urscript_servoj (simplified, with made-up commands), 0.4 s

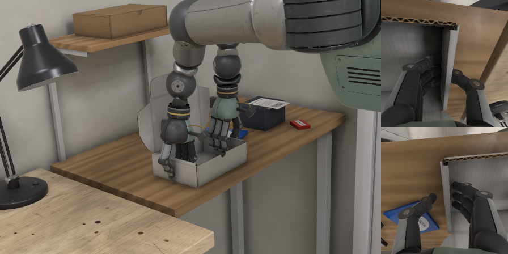R joints 87 27 -113 75 -64 1 49, 612 -204 38, 5 -1 -100, 0 100 -1, 30, tips 0 -25 145, 23 23 146, 0 23 147, -23 23 147. L joints 85 -11 -123 45 -69 12 59, 620 13 27, 5 15 -99, 1 99 15, 4, tips 0 10 143, 23 -12 146, 0 -12 145, -23 -11 145. Torso joints 876. Base. Camera -353 1012 616, 64 -70 -32, -75 -66 -6
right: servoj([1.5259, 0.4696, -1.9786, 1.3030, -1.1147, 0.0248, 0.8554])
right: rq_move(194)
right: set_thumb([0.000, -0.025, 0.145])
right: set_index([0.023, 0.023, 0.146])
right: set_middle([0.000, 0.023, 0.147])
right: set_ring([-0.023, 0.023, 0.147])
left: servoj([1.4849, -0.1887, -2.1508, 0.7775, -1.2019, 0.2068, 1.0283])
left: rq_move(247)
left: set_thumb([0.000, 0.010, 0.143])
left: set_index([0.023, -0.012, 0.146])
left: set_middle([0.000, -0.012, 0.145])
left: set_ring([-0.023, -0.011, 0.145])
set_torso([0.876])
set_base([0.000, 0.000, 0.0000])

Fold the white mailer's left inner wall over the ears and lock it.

right: servoj([1.5240, 0.4641, -1.9799, 1.2914, -1.1143, 0.0297, 0.8507])
right: rq_move(195)
right: set_index([0.023, 0.022, 0.146])
right: set_middle([0.000, 0.022, 0.147])
left: servoj([1.4035, -0.3650, -2.3082, 0.4811, -1.2599, 0.3234, 0.9542])
left: rq_move(255)
left: set_thumb([0.000, -0.010, 0.132])
left: set_index([0.023, 0.000, 0.140])
left: set_middle([0.000, 0.002, 0.139])
left: set_ring([-0.023, 0.003, 0.139])
